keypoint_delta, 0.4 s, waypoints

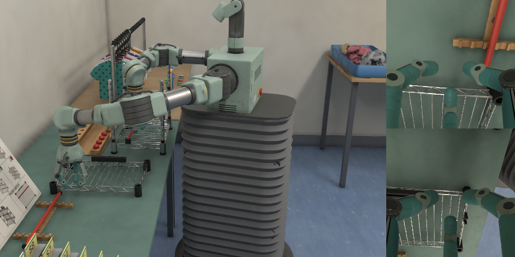R -234 682 1829, -1 100 0, 87 0 -49, 35, tips 0 -26 146, 22 13 147, -22 13 146. L -420 763 1487, 0 100 0, -86 0 -51, 36, tips 0 26 147, 23 -13 147, -23 -13 146. Base. Camera 850, 0 35 94, 100 0 0

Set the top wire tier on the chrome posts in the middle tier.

R500500500503500498495500502t500500500i500500500m500500500 L500500500503500503496500498i500500500m500500500 B452600380
